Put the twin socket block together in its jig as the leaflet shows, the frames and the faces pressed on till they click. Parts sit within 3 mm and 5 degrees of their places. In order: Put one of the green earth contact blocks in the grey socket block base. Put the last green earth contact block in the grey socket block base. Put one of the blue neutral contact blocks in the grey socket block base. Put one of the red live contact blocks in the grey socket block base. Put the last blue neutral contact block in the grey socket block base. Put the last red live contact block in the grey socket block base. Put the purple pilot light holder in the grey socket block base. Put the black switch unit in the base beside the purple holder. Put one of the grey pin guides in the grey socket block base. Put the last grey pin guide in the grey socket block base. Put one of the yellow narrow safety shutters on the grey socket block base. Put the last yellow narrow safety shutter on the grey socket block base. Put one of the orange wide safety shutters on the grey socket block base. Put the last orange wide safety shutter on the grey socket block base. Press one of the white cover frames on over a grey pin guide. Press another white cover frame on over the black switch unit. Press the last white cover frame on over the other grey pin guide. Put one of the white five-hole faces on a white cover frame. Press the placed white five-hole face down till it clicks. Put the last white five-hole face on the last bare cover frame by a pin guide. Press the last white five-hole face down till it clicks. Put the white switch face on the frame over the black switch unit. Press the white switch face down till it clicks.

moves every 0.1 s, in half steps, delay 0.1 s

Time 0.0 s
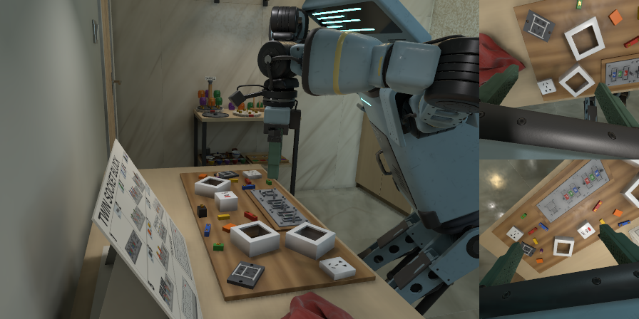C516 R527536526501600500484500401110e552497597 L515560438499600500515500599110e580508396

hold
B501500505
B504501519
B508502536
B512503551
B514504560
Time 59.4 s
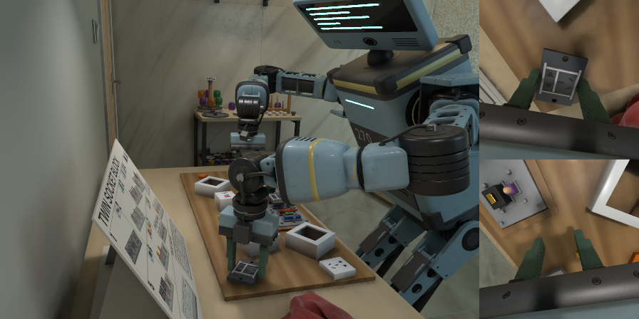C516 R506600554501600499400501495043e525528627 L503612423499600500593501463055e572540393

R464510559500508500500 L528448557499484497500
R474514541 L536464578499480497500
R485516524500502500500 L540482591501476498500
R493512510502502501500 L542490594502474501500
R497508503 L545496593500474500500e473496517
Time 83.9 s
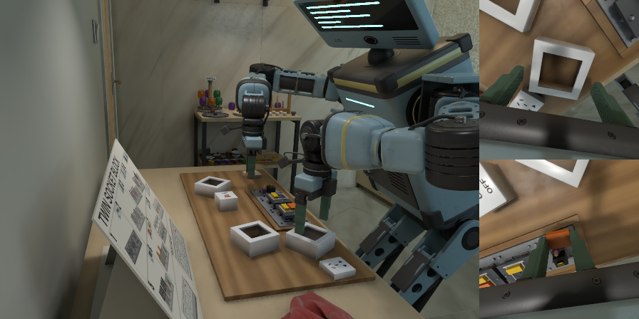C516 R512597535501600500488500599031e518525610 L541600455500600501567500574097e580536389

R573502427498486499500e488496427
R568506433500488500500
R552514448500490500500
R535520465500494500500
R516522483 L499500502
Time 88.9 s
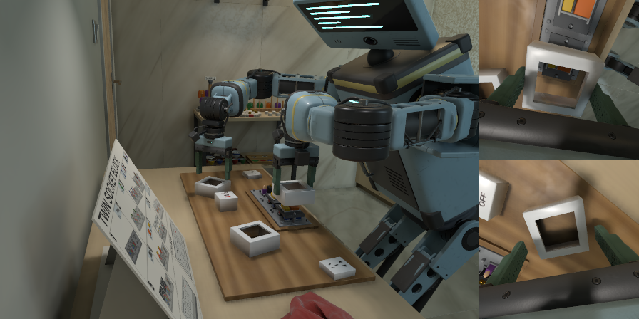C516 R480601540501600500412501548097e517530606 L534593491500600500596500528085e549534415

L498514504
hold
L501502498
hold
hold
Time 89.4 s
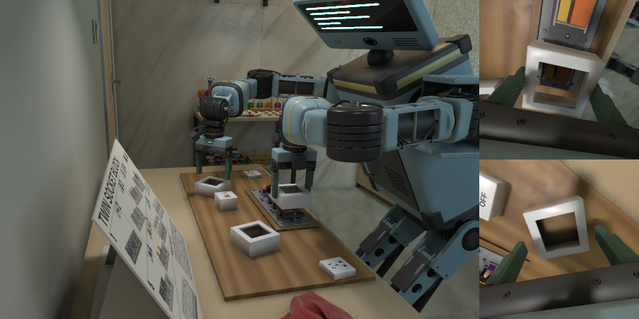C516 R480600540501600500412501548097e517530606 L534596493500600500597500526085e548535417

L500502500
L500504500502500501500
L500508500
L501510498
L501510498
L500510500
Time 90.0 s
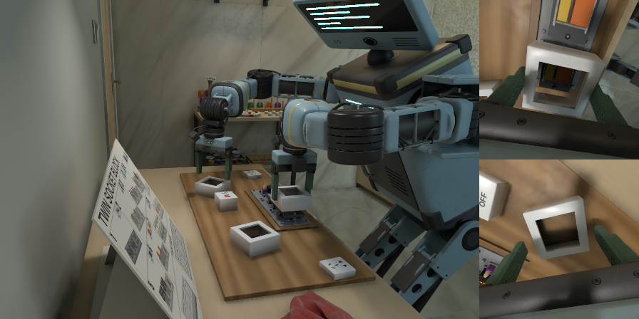C516 R480601540501600500412501548097e517530606 L534598492499600501597500526085e548536416

L500512500
L500512500
L500510500
L500510500
L500510500
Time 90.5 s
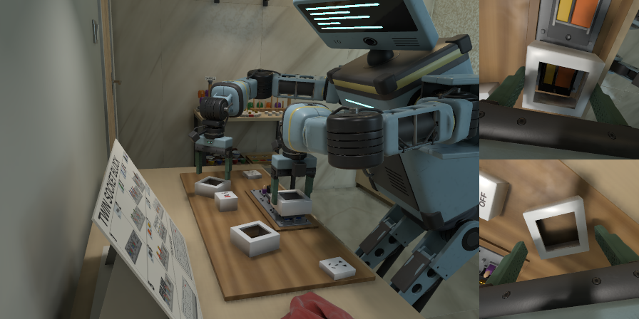C516 R480601540501600500412501548097e517530606 L534601492499600501597500526085e548538416

L500510500
L500510500
L500512500
L500512500
L500512500
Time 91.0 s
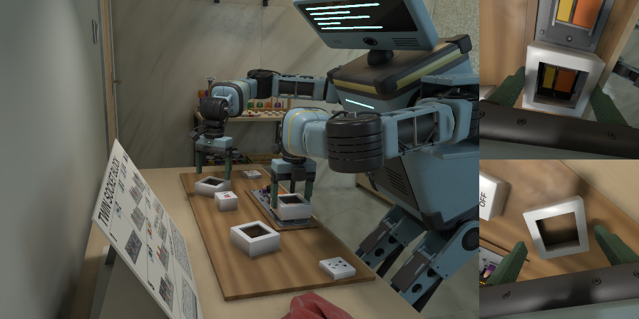C516 R480601540501600500412501548097e517530606 L534604492499600501597500526085e548540417

L500510500
L500510500
L500508500
hold
L500502500
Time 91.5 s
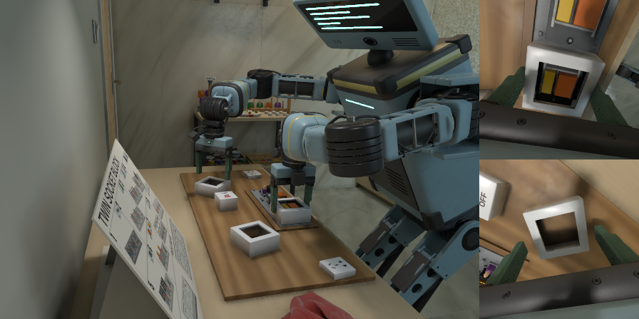C516 R480601540501600500412501548097e517530606 L534607492499600501597500526085e548542417

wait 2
L500506500500500500490
L500510500
L500516500
L500524500
R498502499 L500530500
L501536498
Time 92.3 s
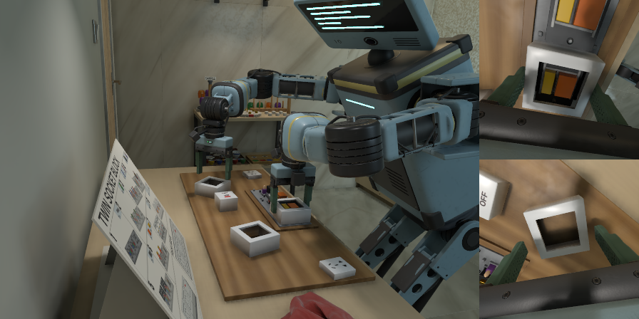C516 R480600540501600500412501548097e517530606 L534607492499600501597500526085e548542417

hold
L501536498
hold
hold
R496512498 L501522498
R496526498 L501512498e500498500
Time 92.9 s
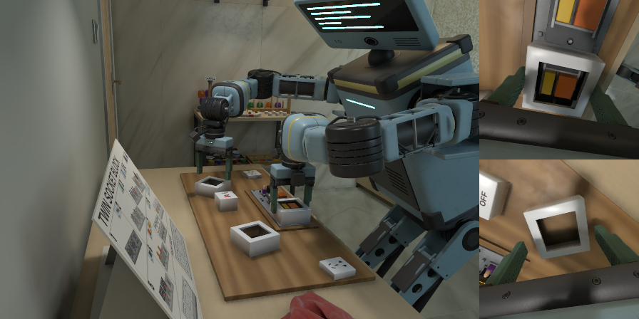C516 R480601540501600500412501548097e517530606 L534607492500600501597500526085e548542417

R498536499 L501506498
R500538500 L501504498500500500510
R500530500 L500502500
R501520498500498500484 L500502500
R500510500
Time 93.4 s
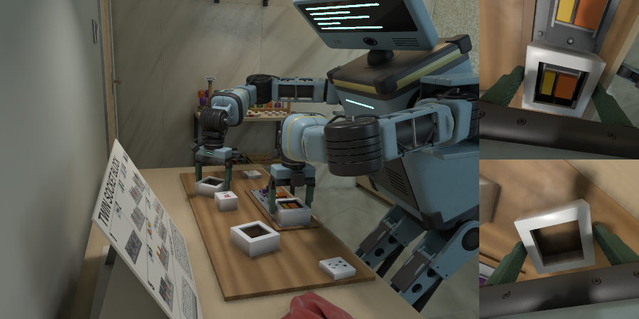C516 R480610540501600500412501548097e516535605 L534608492500600501597500526095e548541417

hold
R500500500500502500492
L500498500
L500488500
R500498500500498500504 L499474497
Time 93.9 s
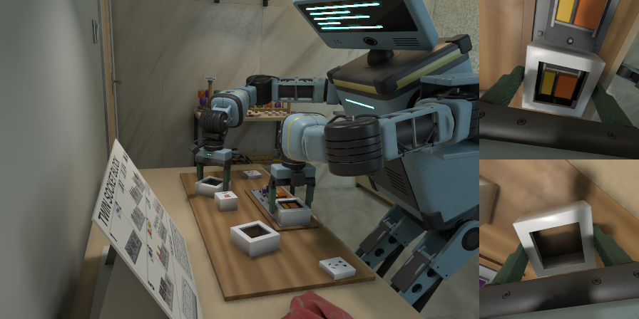C516 R480610540501600500412501548085e516535605 L534607492500600501597500526095e548541417

R500488500 L493462491500498500500
R504470502500494500500 L483456478500496500500
R518448499500484500500 L466468453500490500500
R537432494500474500500 L450484429500484500500
R565440491500462500500e507460520 L442494417500480500500
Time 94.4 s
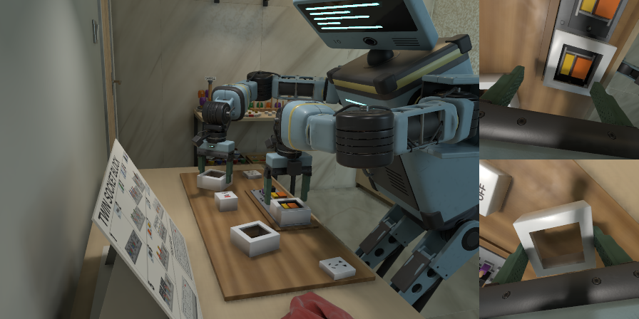C516 R483602540501600500408501540085e517532607 L528598485500600501595500531095e551536412

R590456488501454498500 L439498413500478500503
R603474487501450498500 L440500416500478500500
R608486487501450498500 L444504422500480500500e522496479
R608494485501452498500 L454506435498484499500e515494485
R601498487500458500500 L467508451497490501500
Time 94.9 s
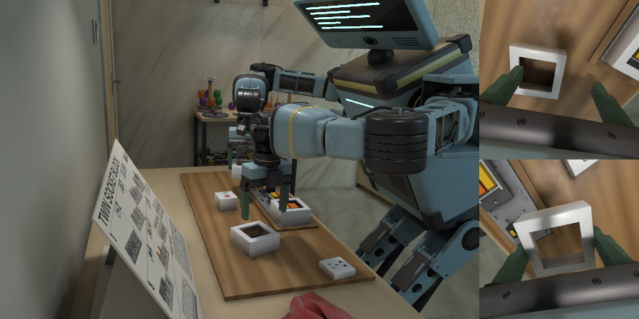C516 R509592537501600500400501496085e519525612 L512598462500600501587500549098e560535402

R581508489500468500500 L478510471499494502500
R556516491499480497500 L487512486
R530522495499490497500e498506490 L494508493
R509520499
R500512500500500500500
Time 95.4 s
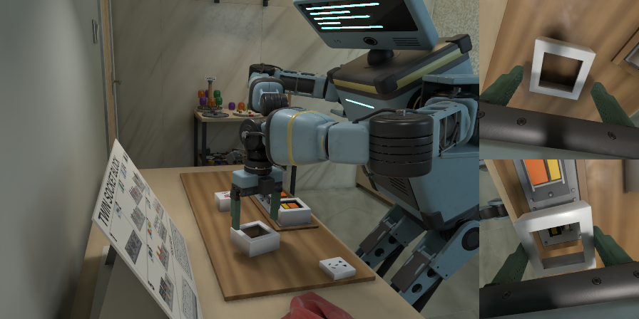C516 R525595535501600500403501474085e518525611 L508600455499600500585500553098e562536401

hold
R500500500
hold
R500500500
R500504500
R501508498500498500500
R501510498
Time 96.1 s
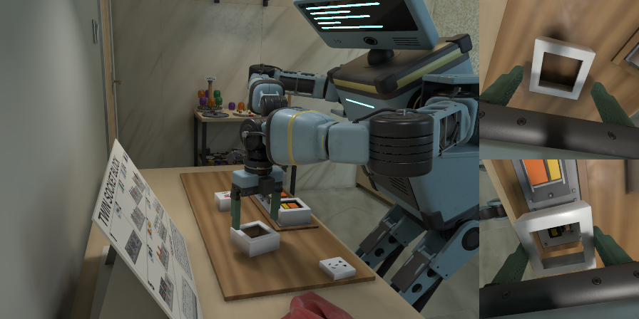C516 R525597535501600500403501475085e518526610 L508600456499600500585500553098e562536401

R500510500
R500510500
R500510500
R500510500
R500512500
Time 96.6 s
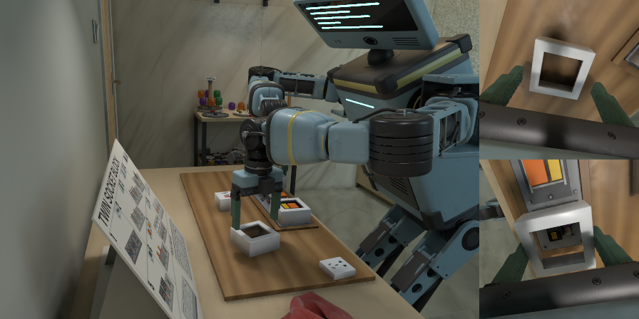C516 R525600535501600500404501474085e518528610 L508600456499600500585500553098e562536401

R500512500
R500510500
R500510500
R500512500
R500512500
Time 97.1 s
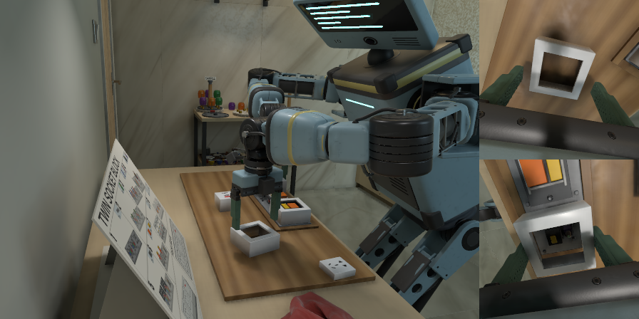C516 R525603535501600500404501474085e517530610 L508600456499600500585500553098e562536401

R500510500
R500510500
R500510500
R500510500
R500510500
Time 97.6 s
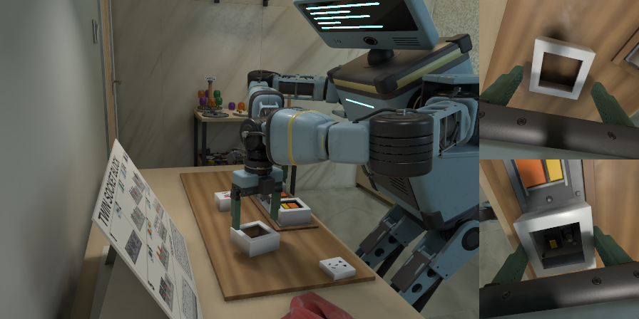C516 R525606535501600500404501474085e517532609 L508600456499600500585500553098e562536401

R500506500
R500502500
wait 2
R500506500500500500490
R500510500
R500518500
R500524500
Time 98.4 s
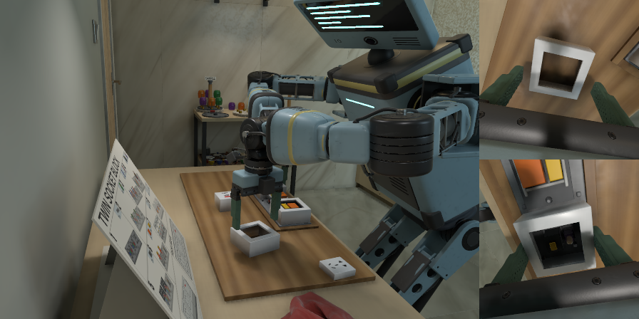C516 R525607535501600500404501474085e517532609 L508600456499600500585500553098e562536401

R500532500
R500536500
R499538502
hold
hold
R500522500 L496514500
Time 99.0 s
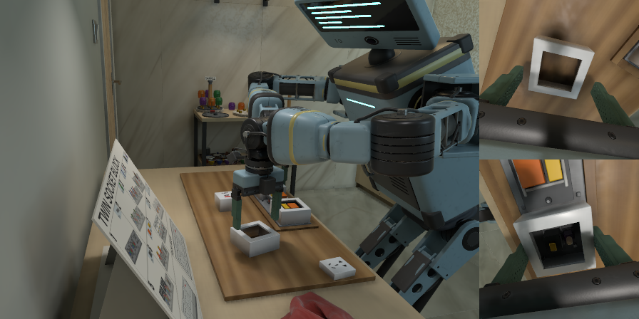C516 R525607535501600500404501474085e517533609 L508600456499600500585501553098e562536401

R500512500 L496528500501500498500
R500506500 L498536499
R500504500500500500510 L498538499
R500502500 L500530500
L500518500
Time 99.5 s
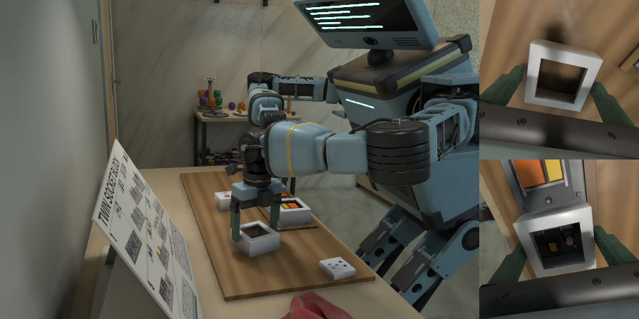C516 R525608535501600500404501474095e517533609 L508608455500600501585499553098e562540401

L500508500
L500504500
hold
L500500500500500500482
hold
hold
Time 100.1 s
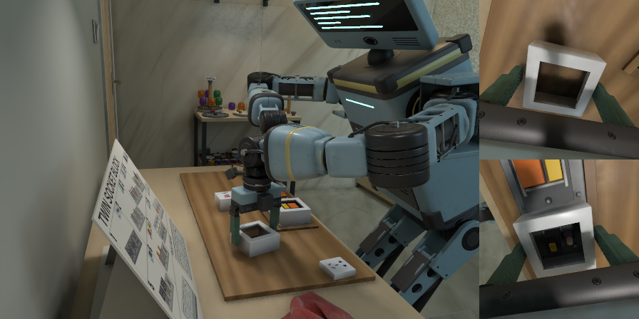C516 R525608535501600500404501474095e517533609 L508610455500600501585500553095e562541401

hold
R500498500
R500488500e500486500 L500500500500500500493
R499476502 L500498500
R498464510 L500488500500500500504
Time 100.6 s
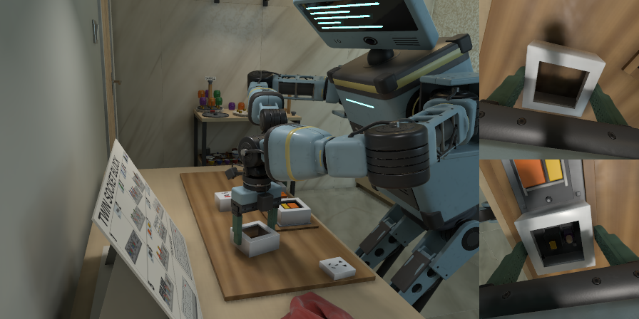C516 R525606535501600500404501474095e517532609 L508610455500600501585500553085e562541401

R495458526 L501474503
R487466555500496500500 L503454512500504500500
R483482582500494500500 L509438525500508500500e491468505
R481494596500494500500 L517438551500510500500
R480500602500494500471e553496594 L525450574498510499500
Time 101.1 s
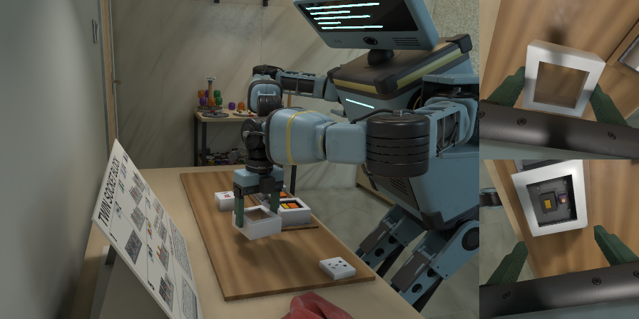C516 R522598549501600500404501471095e522527622 L509599460500600501587500549085e561536402

R478500602500492500500 L530470587498512499500
R477500599500492500500 L534486595500514500500
R478508597503494499500 L535494597502514501500
R481512590503494499500 L533494597500514500500e456494557
R485518570e545508543 L534494595501514498500e457492566
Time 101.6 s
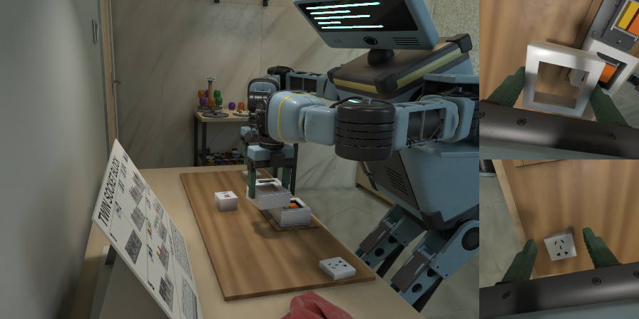C516 R516599576501600500407501465066e539528646 L518592485499600500592500538085e551533413

R489524547500498500500e531504529 L534494595501514498500
R494524524 L531498591500512500500
R498520510 L529506584500510500500
L523512564502508501500
R500502500 L515518541
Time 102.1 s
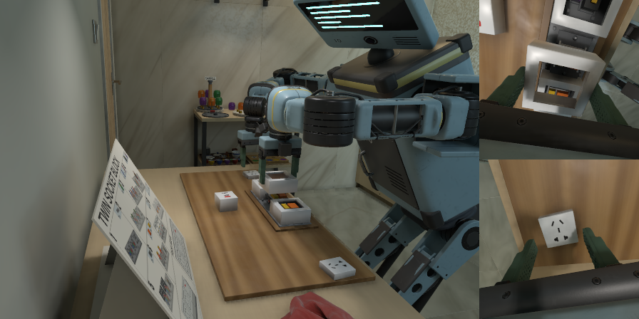C516 R514604585501600500407501463066e546530653 L527592510500600500596500527085e540533432

L507520518
L502518505
L500512500
hold
hold
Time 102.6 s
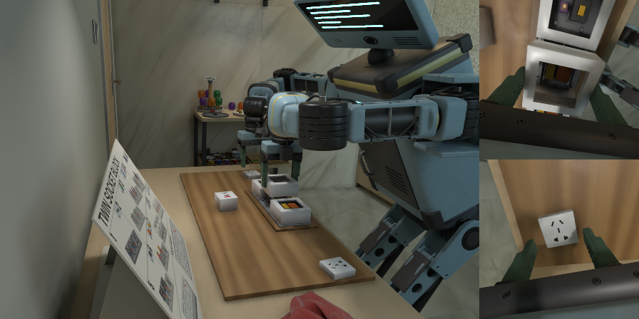C516 R514604585501600500407501463066e546530653 L528597514500600501596500526085e538536437

hold
L500500500500502500500
L500504500
L501508498
L501510498
L500510500
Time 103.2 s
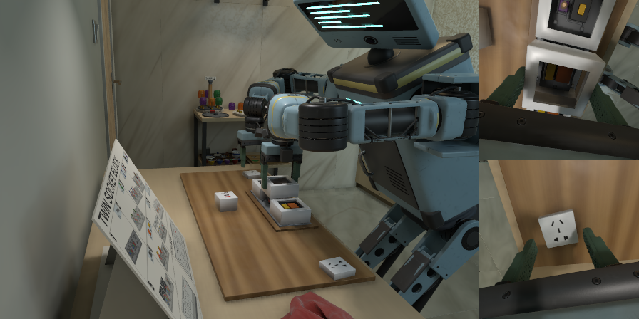C516 R514604585501600500407501463066e546530653 L528598514500600501597500525085e538536437

L500512500
L500512500
L500510500
L500510500
L500512500
